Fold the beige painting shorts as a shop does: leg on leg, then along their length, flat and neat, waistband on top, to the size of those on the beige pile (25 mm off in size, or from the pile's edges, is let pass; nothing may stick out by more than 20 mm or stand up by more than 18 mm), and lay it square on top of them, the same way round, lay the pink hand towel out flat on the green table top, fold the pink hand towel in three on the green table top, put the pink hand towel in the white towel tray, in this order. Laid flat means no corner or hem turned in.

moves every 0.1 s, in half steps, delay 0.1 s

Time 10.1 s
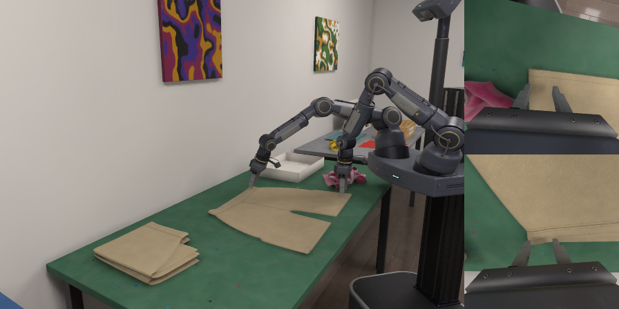C514 R522646678469594515458500409044e607551684 L627646650500600500453500412044e648518619

hold
hold
R504500498 L502500499
R504504498 L502506499
R501508497 L502510499
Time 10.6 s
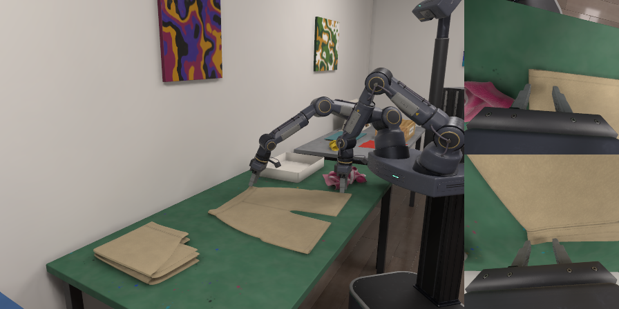C514 R522645678469594515458500409044e607551684 L627646650500600500453500412044e648518619

R501510497 L502510499
R503510497 L502510499499500498500
R502508499 L502510499
R502508499 L503510501
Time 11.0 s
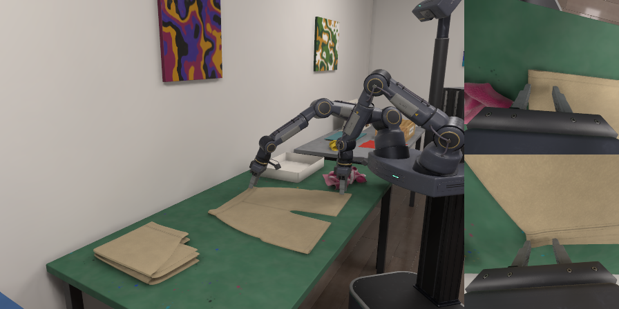C514 R522648677469594515458500409044e606553684 L627649650500600500453500412044e647520620

R503508497 L503508501
R503504497 L502504499
hold
hold
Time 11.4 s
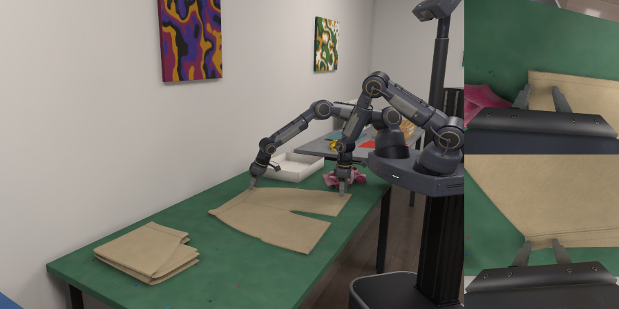C514 R522650677469594515458500409044e606554683 L627651651501600500453500412044e646522621

hold
R502500499 L502500499
R500502500 L502502499
R500504500 L502504499
R500504500 L502504499
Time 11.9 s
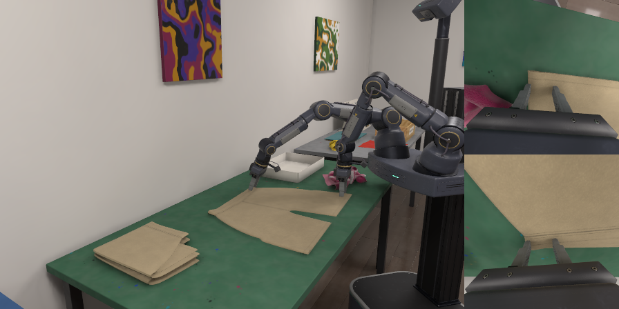C514 R522650677469594515458500409044e606555683 L627651651501600500453500412044e646522621

R502504499 L502504499
R502504499 L502504499
R500504500 L502504499
L502504499
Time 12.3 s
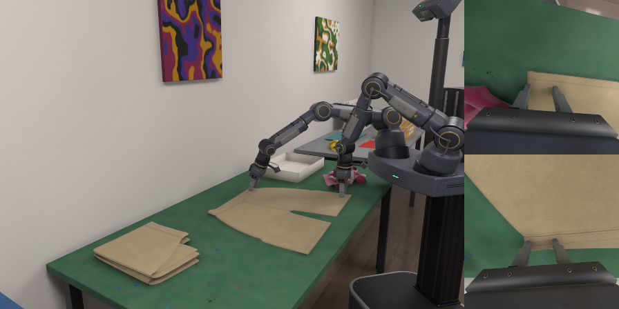C514 R521652678469594515458500409044e606556683 L627652651501600500453500412044e646523622

L502504499
R503504501 L502504499
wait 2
R503504501500500500494 L502504499502500499494
hold
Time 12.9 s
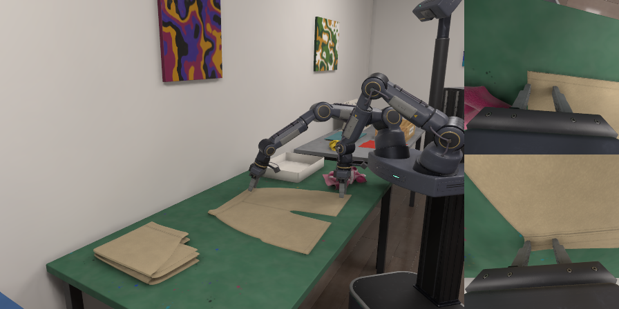C514 R521652678469594515458500409044e606557683 L627653651500600499453500412044e646523622

hold
hold
R501506502 L504504498
R503504501
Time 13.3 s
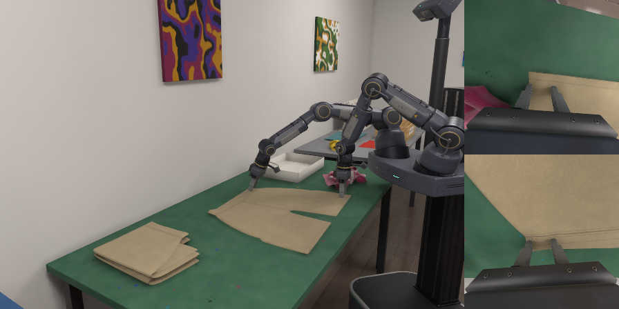C514 R521652678469594514458500409038e606557683 L627653651500600500453500412038e645523622

R503504501500500500495 L504502498500500500495
R502506499 L503504497
R501504497500502500495 L503504497502500499495
R500504496 L502504495
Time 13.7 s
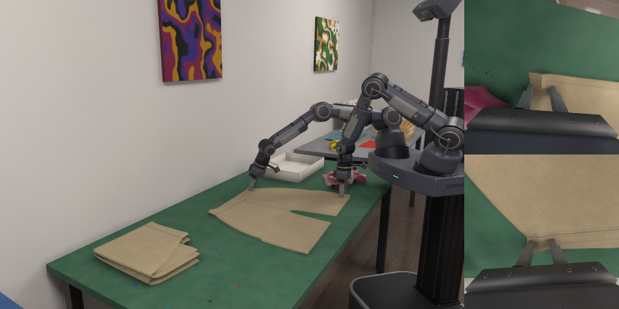C514 R521652677469594514458500409033e606557684 L627653650500600500453500412034e646523622

R500504496500500500494 L501504493500500500494
R499506494 L501504493
R500504496500500500496 L501504493499500498496
R499504494 L501504491
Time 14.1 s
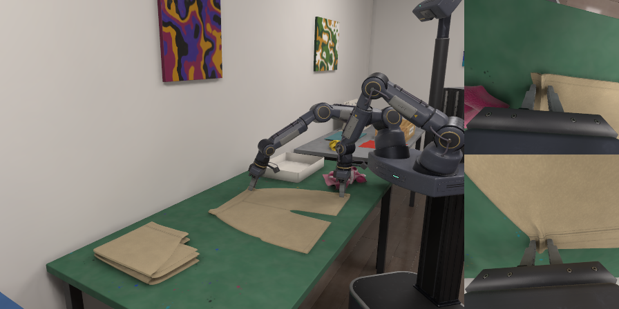C514 R520652677469594514457500410023e606558683 L627653650500600500453500412023e645523622

R499504494500500500494 L501504491500500500494
R501504493 L501504491
R502506495500500500495 L501504493500500500496
R501506493 L501504491
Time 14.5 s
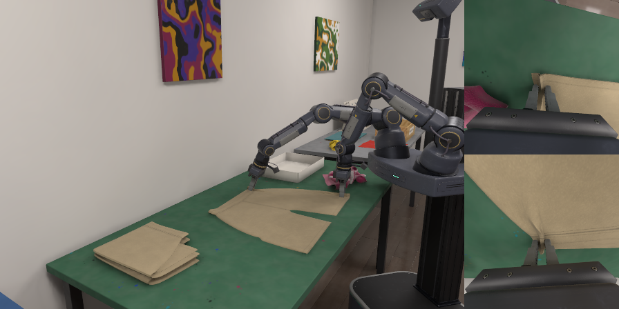C514 R520652676469594514457500409014e605559682 L626653649500600500453500412013e645523621

R499504494500500500497 L501504491499500498497
R499504494 L501504491
R501506493 L501504491
R501506493 L501504491
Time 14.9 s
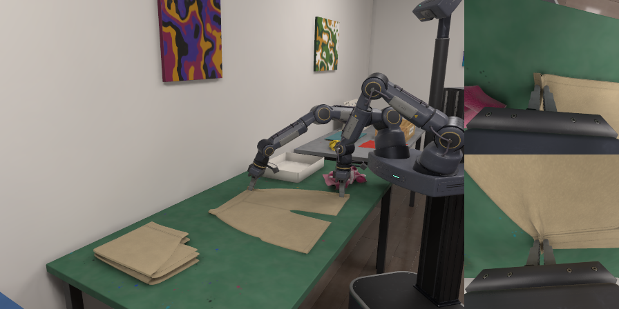C514 R519651675469594515457500410007e605560682 L625653648500600500452500412006e644523620

R501506493 L501504491
R501506493 L501504491
R501506493 L501504491
R502504495
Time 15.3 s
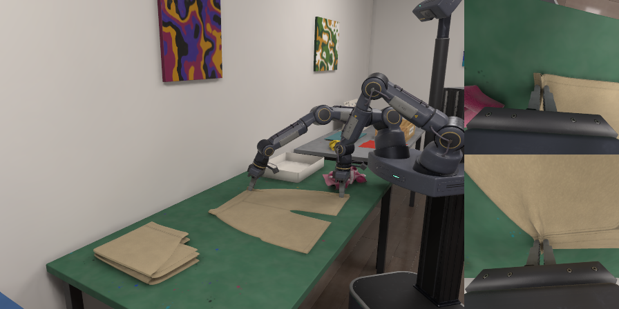C514 R519651674469594515457500409007e605560681 L625653647500600500452500412006e644523619

hold
hold
R503502497498500501500 L502496495
R503496497 L501488493
R502490495496500502500 L499474492
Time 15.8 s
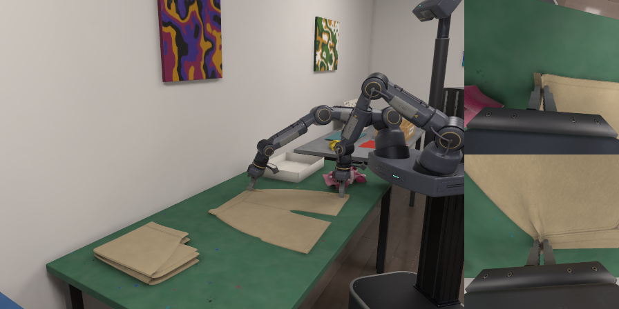C514 R519651674469594515458500409007e605560681 L625652647500600500452500412006e644523618

R500482496495500504500 L496462491500498500500
R499476494493500505490 L494454487
R499472492494500507500 L494452485
R498472490494500507500 L490450482
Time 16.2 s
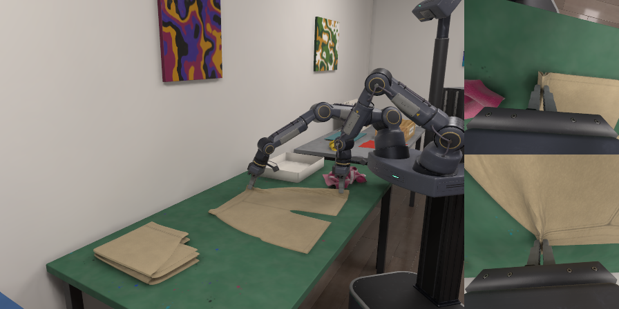C514 R519648673467594511458496410005e606556682 L623645645500600500453500412006e646518614

R496472491492502508500 L489450481498500501500
R495474489492502506500 L491454478
R494472487492502508500 L487454475496502502500
R493474483492500508500 L486456471
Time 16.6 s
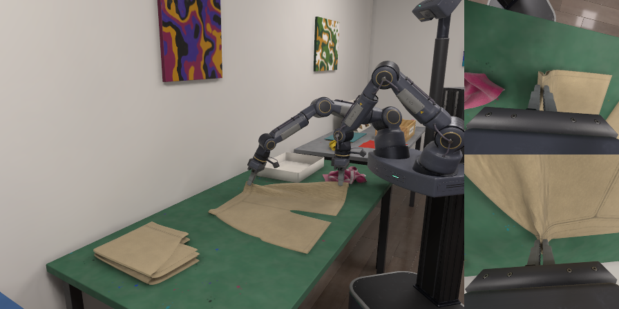C514 R517643671463593507457489410004e607551683 L621635641500600499453499412006e650511607

R493474483492502508500 L485456470
R493476483492502508500 L485458470499500503500
R492476482494502507500 L484458468497500503500
R490476482494500507500 L486460467496502502500
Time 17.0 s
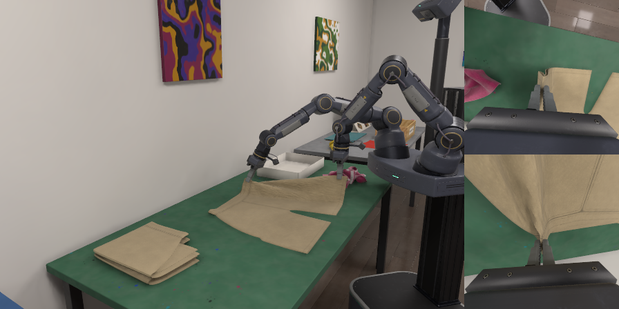C514 R516638668458591503457483412004e608547684 L618626635499600498452498412006e654506600

R490476482492500508500 L483460466
R493478483492502508500 L481462467498500501500
R492480482492502508500 L481462467498500501500
R489478481494502507500 L482462464
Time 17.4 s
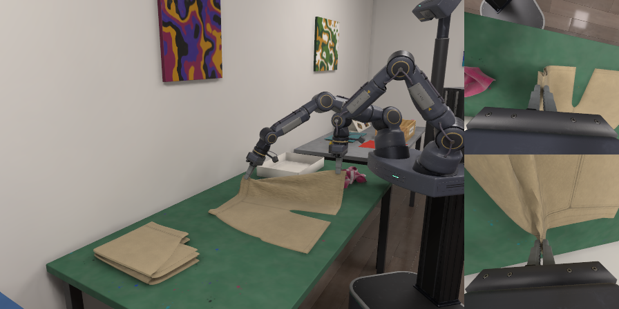C514 R513633664454589498457476413004e608545684 L613617628498600496452496413006e657503594

R489478481494502507500 L482462464
R491478480494502507500 L480464463
R491480480494502507500 L480466463498502501500
R489480481494502507500 L479468461
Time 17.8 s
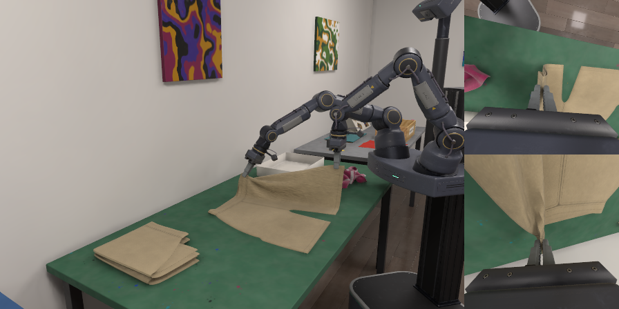C514 R511629659450586495457470415004e609544683 L609609620498600496451495413006e660500588

R489482481493502505500 L479470461
R489484479493502505500 L478472459500500500500
R489486479494502507500 L478474459500502500500
R491488478496502506500 L478478459
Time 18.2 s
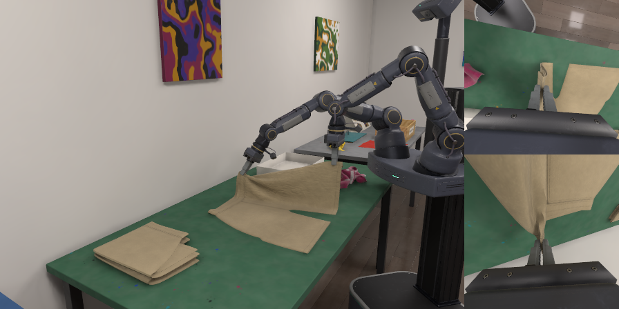C514 R508625655446584492457464417004e609544681 L604602611498600495451495413006e662500583

R491490478 L478482459502500499500
R488490477497502503500 L477484457504500498500
R488490477495502504500 L477484456
R488490477 L476484454502500499500
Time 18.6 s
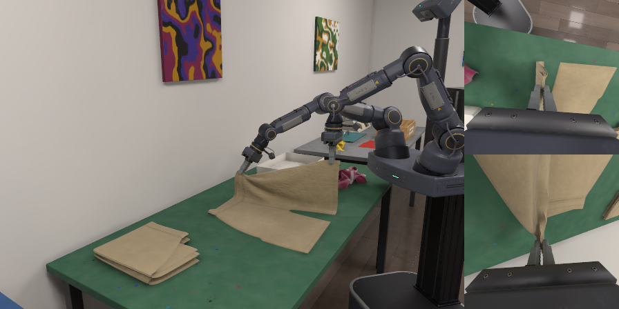C514 R505623650444582491457461418004e608547678 L598598602499600497450497413006e662500578

R488492477497502503500 L474486455502500499500
R488494477498502505500 L477490457504500498500
R490496482 L481494465
R494496487499500503500 L486494473
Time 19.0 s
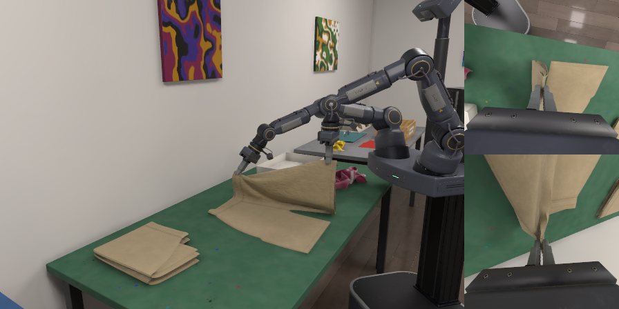C514 R502622645442581490457459420004e608551675 L593596592500600499450499414006e661502573

R496496491 L492496482500500500500
L498498490
R502498499
hold
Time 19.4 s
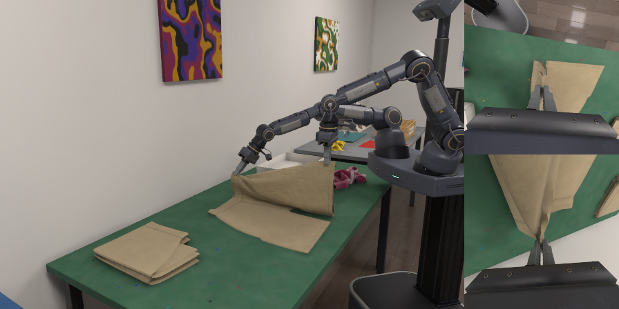C514 R501622643441580489457458420004e608554673 L590595588500600500450500414006e660504572

hold
hold
L503498501
L503498503
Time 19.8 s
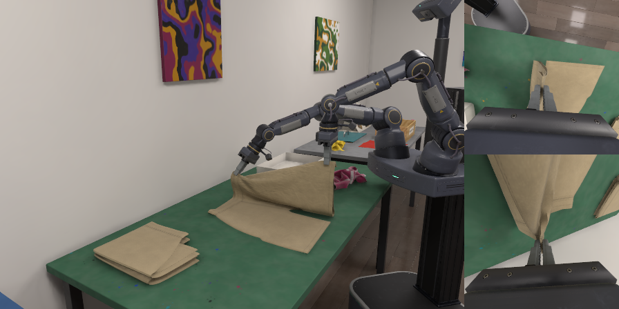C514 R501622642441580489457458420004e608554673 L590595588500600500450500414006e660504572

hold
R503498503
hold
hold
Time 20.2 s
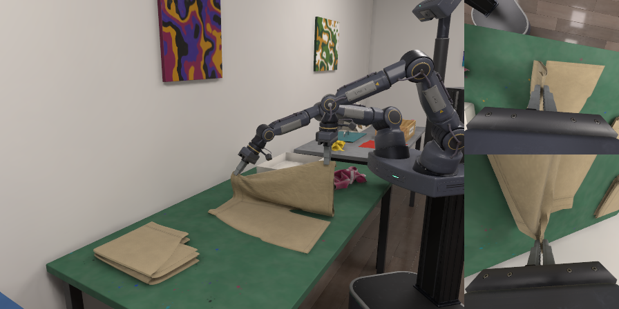C514 R501622643441580489457458420004e608554673 L590595588500600500450500414006e660504572

hold
hold
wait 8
L505498502 B501501500
R503498503 L506498504500498500500 B502502499
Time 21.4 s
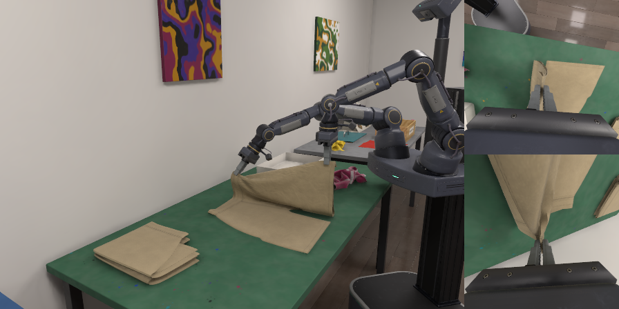C514 R501622643441580489457458420004e608554673 L590595588500600500450500413006e660504572

R505498502 L505498502
R505498502 L505498502 B502502498
R508498503 L509498505 B502503498
R506498504 L509498505 B503504498
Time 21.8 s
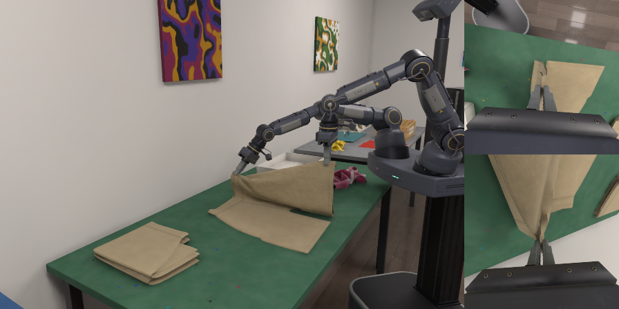C514 R501622643441580489457458420004e607553673 L590595588500600500450500413006e660503571

R505498502498498501500 L509498505 B503504498
R506496504 L509496505500498500500 B503505497
R509498505 L509498507 B504505497
R511498504 L512498508 B504505497
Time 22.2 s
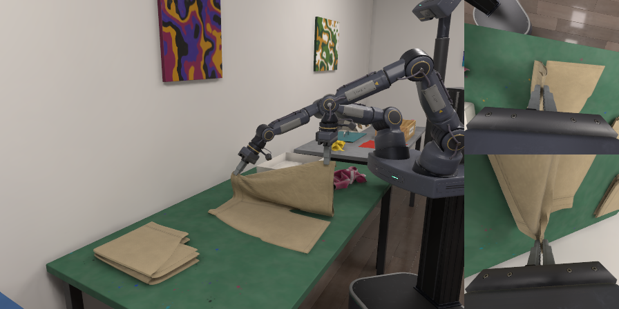C514 R501622643441580489457457420004e607551673 L590595589500600500450500413006e659503570

R508498503501498502500 L510498509 B504506497
R509496505 L511498511500498500500 B505507496
R509496505 L513498510 B505507496
R509500505500498500500 L513498510 B505507496
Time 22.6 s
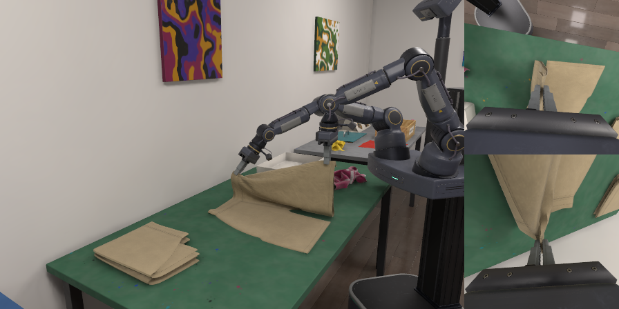C514 R501622643441580489457457420004e606548672 L590595589500600500450500413006e658502568

R511498506 L515498509500498500500 B506507496
R511496506 L515498511 B506508495
R511500506500498500500 L514498512500498500500 B506509495
R511498506 L515498511500498500500 B507509495
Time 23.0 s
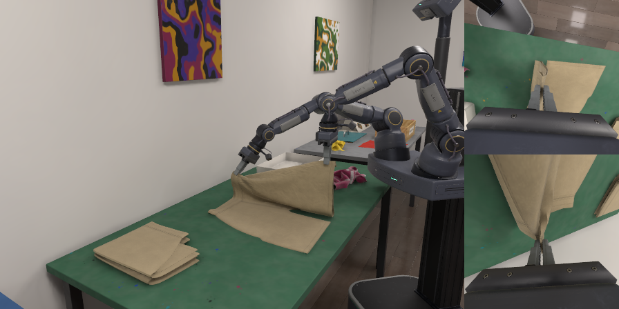C514 R501622644441580490457458420004e606545671 L590595589500600500450500413006e656501566

R511496506498498501500 L516498513500498500500 B507509495
R511500506 L516500513500498500500 B507509495
R512498508500498500500 L517498514500498500500 B507510494
R512496508 L519498514500498500500 B508510494
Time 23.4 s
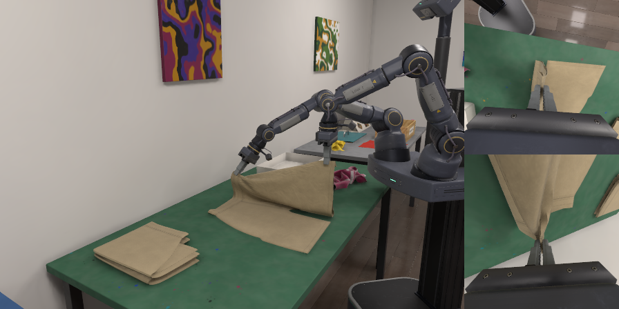C514 R501622643441580489457457420004e605542670 L590595589500600500450500413006e655499563

R513498510500498500500 L519498514500498500500 B508511494
R512498508 L517498514500498500500 B508511494
R514498507501496502500 L519498514500498500500 B508511494
R515498509 L520498515500496500500 B509511493
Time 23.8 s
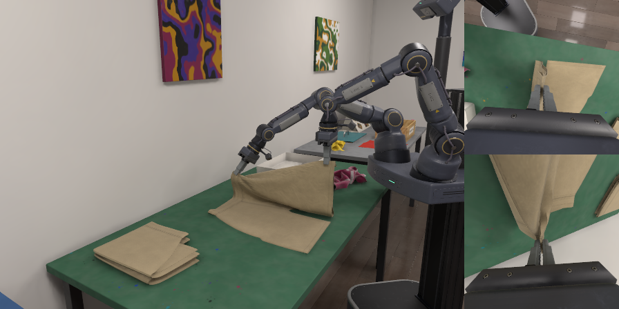C514 R501622644441580489457458420004e604539669 L590595589500600500450500414006e652498560

R515498509498498501500 L520498515 B509512493
R515498509498498501500 L520498517500498500500 B509513493
R516498506500498500500 L520498515500498500500 B509512493
R514496507500498500500 L522498517500498500500 B510512493
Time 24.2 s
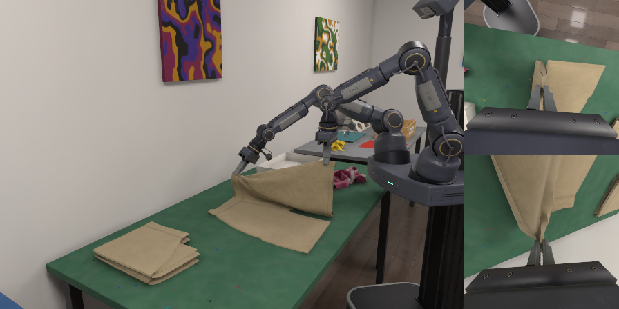C514 R501622644441580489457457420004e603536668 L590595589500600500450500414006e650497556

R515498509500496500500 L523498518500496500500 B510513493
R515500509 L520498517 B510513493
R517498508501498502500 L522498517500498500500 B510513492
R515496509501498502500 L520498517500498500500 B510513492
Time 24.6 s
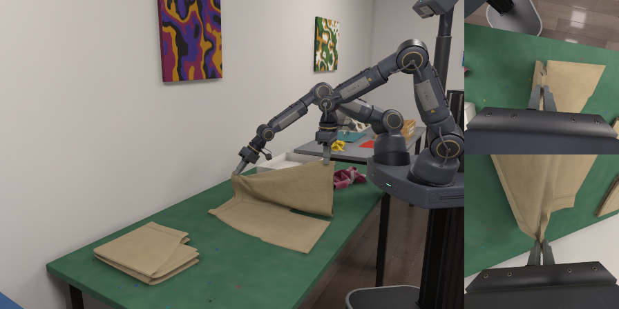C514 R501622644441580489457458420004e601534667 L590595590500600500450500413006e646496553

R515498511500496500500 L523498518500496500500 B510514492
R515498509498496501500 L523498518 B510514492
R517498508 L523498518500496500500 B510514492
R517498508500498500500 L523498518 B511514492
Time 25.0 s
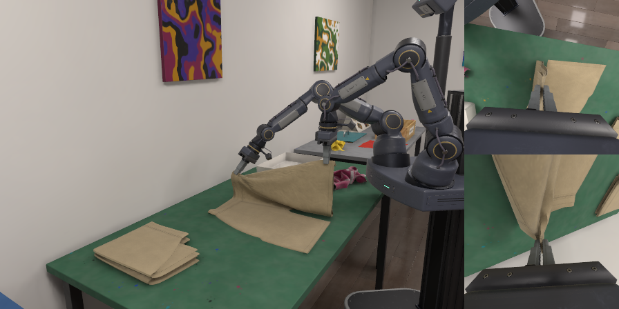C514 R501622645441580489457458420004e600531666 L590595590500600500450500414006e643495549

R515498509500496500500 L522500517500498500500 B511514492
R515498509 L523500518500496500500 B510514492
R517498510500498500500 L524498520 B510514492
R517496508500496500500 L524496516500498500500 B511514493
